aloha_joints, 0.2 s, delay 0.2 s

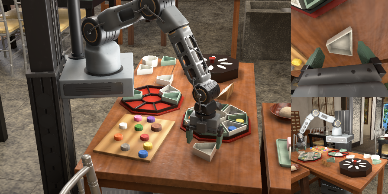R joints 43 58 90 -1 32 73, 421 -335 52, 0 -1 -100, 90 -43 0, 94. Torso joints 545. Base. Camera 192 -1629 834, 2 91 -42, 100 -3 -2
[0.746, 1.007, 1.577, -0.011, 0.557, 1.277, 1.00, 0.545, 0.000, 0.000, 0.000]

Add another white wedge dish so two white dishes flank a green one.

[0.745, 1.062, 1.550, -0.027, 0.525, 1.296, 0.72, 0.545, 0.000, 0.000, 0.000]
